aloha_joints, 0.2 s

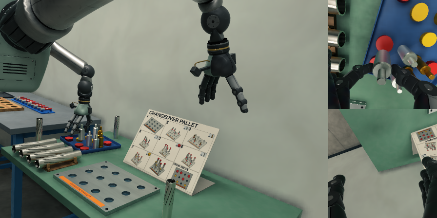R joints 144 64 -133 104 -74 10 37, 563 -424 426, 35 0 -94, 1 100 0, 126, tips 0 -75 145, 23 74 147, 0 74 147, -23 74 147. L joints 90 69 -119 108 -63 -9 -29, 420 410 109, 0 2 -100, 91 42 0, 24, tips 0 21 144, 23 -88 140, 0 -20 145, -23 -88 140. Torso joints 874. Base. Camera -30 -970 524, 56 81 -18, 83 -55 12
[1.577, 1.210, -2.083, 1.877, -1.094, -0.157, -0.508, 0.19, 0.000, 0.021, 0.144, 0.023, -0.088, 0.140, 0.000, -0.020, 0.145, -0.023, -0.088, 0.140, 2.505, 1.116, -2.328, 1.820, -1.290, 0.179, 0.643, 1.00, 0.000, -0.075, 0.145, 0.023, 0.074, 0.147, 0.000, 0.074, 0.147, -0.023, 0.074, 0.147, 0.874, 0.000, 0.000, 0.000]

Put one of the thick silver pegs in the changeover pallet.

[1.588, 1.095, -2.077, 1.932, -1.117, -0.168, -0.341, 0.08, 0.000, -0.006, 0.131, 0.023, -0.083, 0.143, 0.000, 0.020, 0.123, -0.023, -0.083, 0.143, 2.507, 1.118, -2.328, 1.822, -1.291, 0.179, 0.643, 1.00, 0.000, -0.075, 0.145, 0.023, 0.074, 0.147, 0.000, 0.074, 0.147, -0.023, 0.074, 0.147, 0.874, 0.000, 0.000, 0.000]
